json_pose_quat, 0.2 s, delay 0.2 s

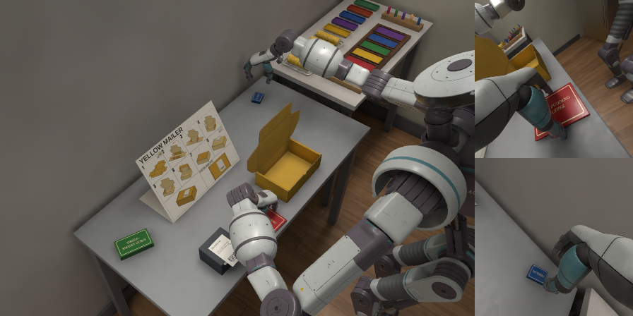R 966 -309 126, -1 -1 -100, 94 33 -1, 68, tips 21 14 153, 30 102 155, 6 103 154. L 513 240 19, 0 0 -100, 4 100 0, 65, tips 21 1 155, 22 -116 156, 9 -54 80. Base. Camera -56 1109 1528, 42 -51 -75, -78 -63 0
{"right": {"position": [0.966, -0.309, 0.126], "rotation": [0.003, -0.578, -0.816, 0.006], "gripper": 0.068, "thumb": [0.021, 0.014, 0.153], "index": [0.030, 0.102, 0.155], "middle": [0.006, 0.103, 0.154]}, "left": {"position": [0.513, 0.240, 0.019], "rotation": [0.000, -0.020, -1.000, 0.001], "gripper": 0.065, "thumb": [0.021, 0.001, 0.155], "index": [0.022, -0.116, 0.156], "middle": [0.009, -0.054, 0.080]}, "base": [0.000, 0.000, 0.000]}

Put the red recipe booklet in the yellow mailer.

{"right": {"position": [0.966, -0.308, 0.126], "middle": [0.006, 0.102, 0.154]}, "left": {"position": [0.514, 0.240, 0.034], "rotation": [0.001, -0.019, -1.000, 0.002], "gripper": 0.051, "thumb": [0.022, -0.005, 0.156], "index": [0.022, -0.110, 0.157], "middle": [0.009, -0.056, 0.079]}}
